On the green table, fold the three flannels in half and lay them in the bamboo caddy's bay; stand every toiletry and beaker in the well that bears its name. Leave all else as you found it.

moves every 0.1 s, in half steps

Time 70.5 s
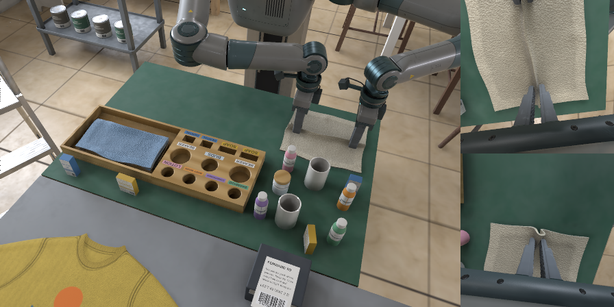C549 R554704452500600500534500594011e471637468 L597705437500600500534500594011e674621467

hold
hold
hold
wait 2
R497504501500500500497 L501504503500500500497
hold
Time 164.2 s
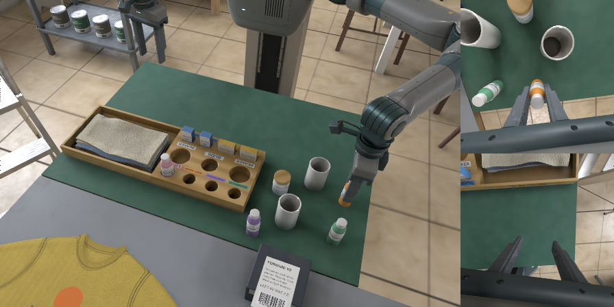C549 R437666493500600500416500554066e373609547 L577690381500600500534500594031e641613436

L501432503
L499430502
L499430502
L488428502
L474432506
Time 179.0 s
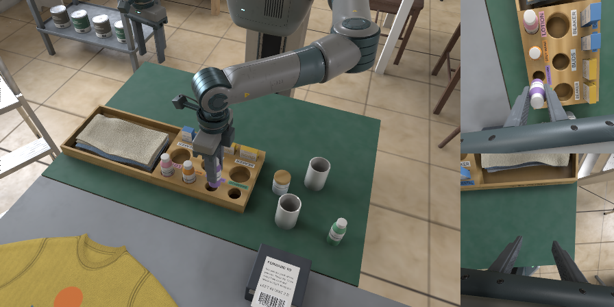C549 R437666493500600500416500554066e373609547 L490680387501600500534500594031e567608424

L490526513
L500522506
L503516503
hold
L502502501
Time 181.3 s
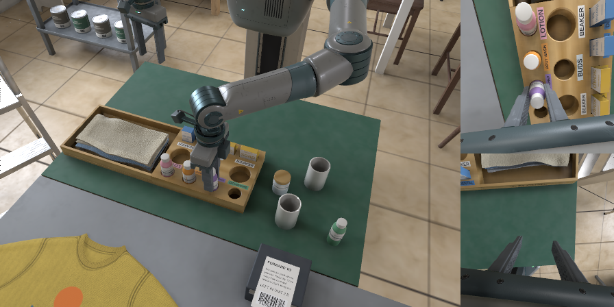C549 R437666493500600500416500554066e373610547 L488693389500600500534500594031e566616424

L501500503
hold
hold
hold
L504498502500500500514
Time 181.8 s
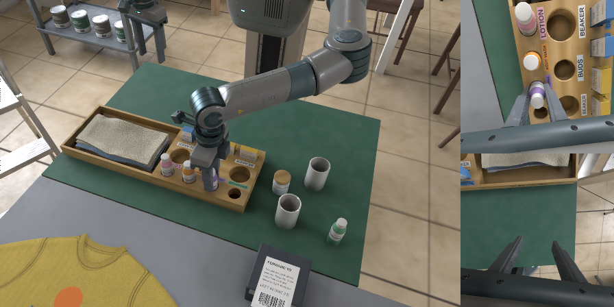C549 R437666493500600500416500554066e373610547 L488693389500600500534500594031e565615424

hold
hold
hold
L502498501
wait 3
L502490501
L502480501
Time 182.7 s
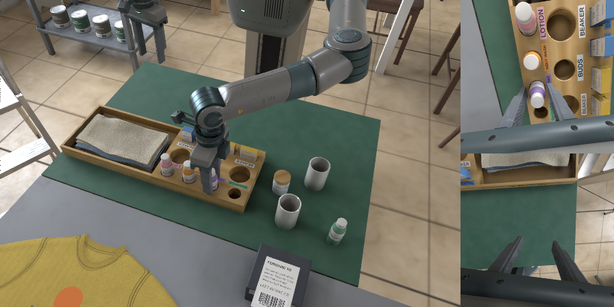C549 R437666493500600500416500554066e373610547 L488693389500600500534500594045e565615424

L502466501
L503454503
L503442503
L504430502
L508424497
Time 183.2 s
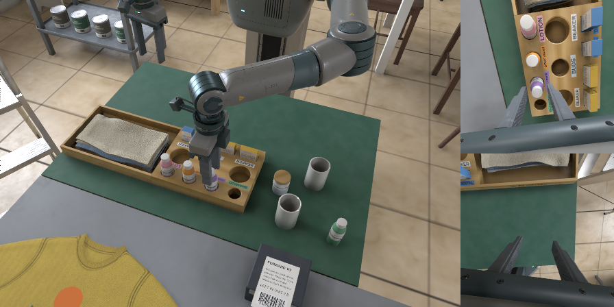C549 R437666493500600500416500554066e373610547 L488682389500600500534500594045e566610424

L520426493e506462502
L546442483e527466498
L576464469
L599486459
L608496454
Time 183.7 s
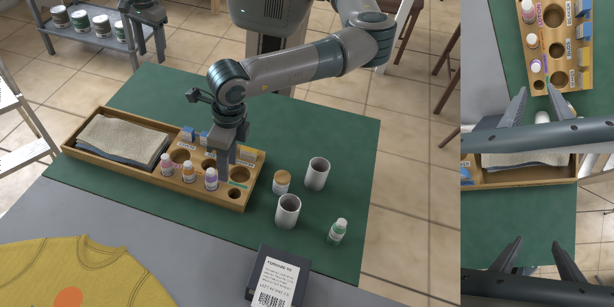C549 R437666493500600500416500554066e373610547 L500673384500600500534500594045e574604423

L610500455
L610502455e573502496
L610502455
L612502456
L613502454
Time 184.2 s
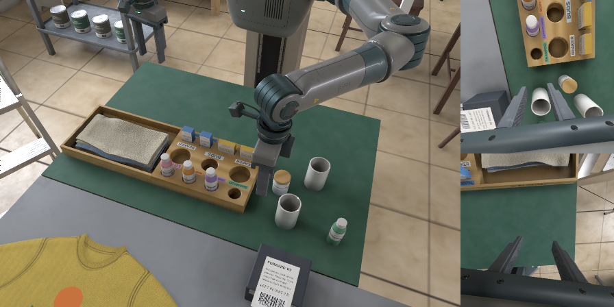C549 R437666493500600500416500554066e373610547 L523674374500600500534500594045e592605423

L611502453
L611502453
L610502455e555504508
L610502455
L610500455
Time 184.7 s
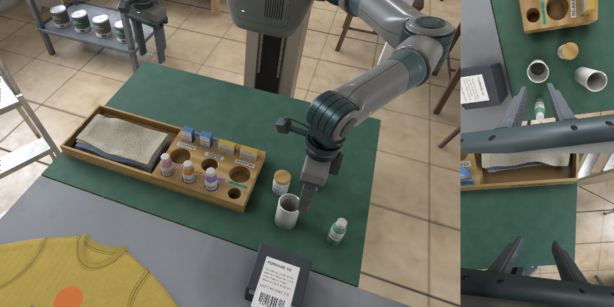C549 R437666493500600500416500554066e373610547 L546675364500600500534500594045e606606424

L610500455
L607502456
L589508464
L565514473
L538518486
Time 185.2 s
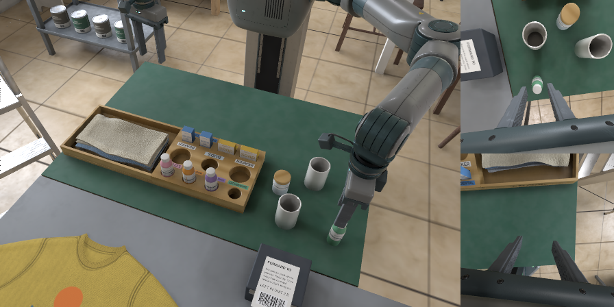C549 R437666493500600500416500554066e373610547 L565677356500600500534500594045e614609425

L518516494e498504499
L506512500
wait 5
L499496502
hold
hold
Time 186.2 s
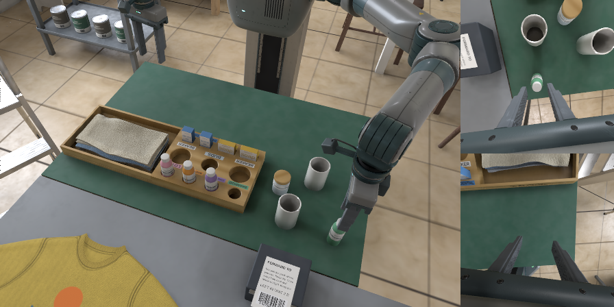C549 R437666493500600500416500554066e373610547 L566679355500600500534500594045e614609426

L499504502
L499510502
L499520502
L499528502
L501536503
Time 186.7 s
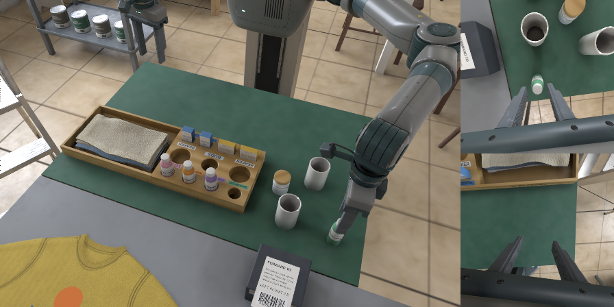C549 R437666493500600500416500554066e373610547 L566682355500600500534500594045e614611425

L501544503
L501546503
L499548502
L499544502
L499538502
